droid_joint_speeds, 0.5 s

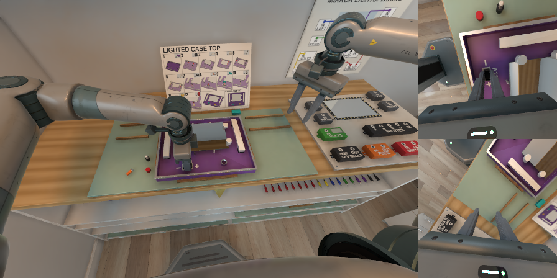R joints 115 66 -111 115 -81 87 -71, 518 -397 172, 0 0 -100, 89 46 0, 50. L joints 87 20 -100 120 82 -82 8, 457 18 30, 0 0 -100, 100 -5 0, 16. Torso joints 654. Base. Camera 131 -14 574, 63 -10 -77, -15 -99 0

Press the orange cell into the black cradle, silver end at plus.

[0.00, 0.00, 0.00, 0.00, 0.00, 0.00, 0.00, 0.61, 0.00, 0.00, 0.01, 0.00, 0.01, 0.00, -0.01, 0.79, 0.000, 0.000, 0.000, 0.000]
